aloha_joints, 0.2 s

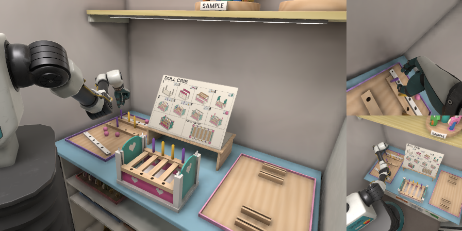R joints 41 26 61 8 -67 22, 602 -507 121, 0 1 -100, 84 -55 0, 36, tips 15 21 124, 24 73 125, 6 73 126, -10 40 66, -22 39 59. Torso joints 351. Base. Camera -650 -209 601, 81 -43 -40, -46 -89 3
[0.709, 0.456, 1.057, 0.133, -1.164, 0.380, 0.38, 0.015, 0.021, 0.124, 0.024, 0.073, 0.125, 0.006, 0.073, 0.126, -0.010, 0.040, 0.066, -0.022, 0.039, 0.059, 0.351, 0.000, 0.000, 0.000]

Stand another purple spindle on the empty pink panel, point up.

[0.711, 0.451, 1.029, 0.129, -1.137, 0.378, 0.33, 0.015, 0.025, 0.125, 0.024, 0.068, 0.125, 0.007, 0.067, 0.126, -0.010, 0.040, 0.066, -0.021, 0.039, 0.058, 0.351, 0.000, 0.000, 0.000]
